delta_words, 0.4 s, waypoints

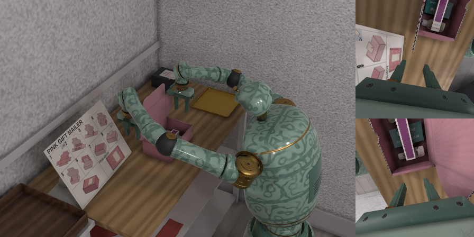R 26 1333 2001, -1 100 0, -88 -1 48, 45. L -190 1296 1732, 5 99 10, 88 0 -48, 45. Base. Camera 2276, 0 57 82, 100 -1 0

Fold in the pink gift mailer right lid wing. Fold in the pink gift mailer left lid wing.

R up 26 away 78 tipnear 3 tipleft 1 L right 0 B500500500
